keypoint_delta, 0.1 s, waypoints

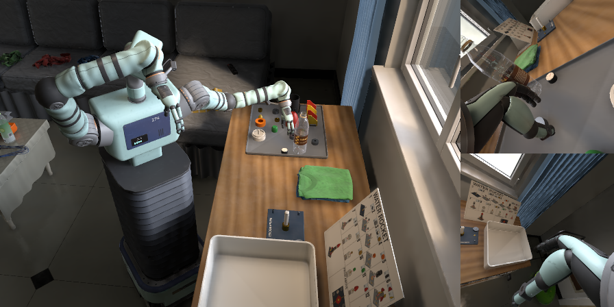R -185 674 978, 0 100 0, 54 0 -84, 81, tips 13 -10 103, 18 89 104, 3 90 105. L 258 1181 1619, -1 100 -2, -39 1 92, 48, tips 13 -9 104, 18 -69 105, 3 -70 105. Base. Camera 1242, -1 63 77, 100 2 0

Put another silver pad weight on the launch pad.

R500500499499499501499500501 L534518506504500499501501507t500501500i500500500 B500500500
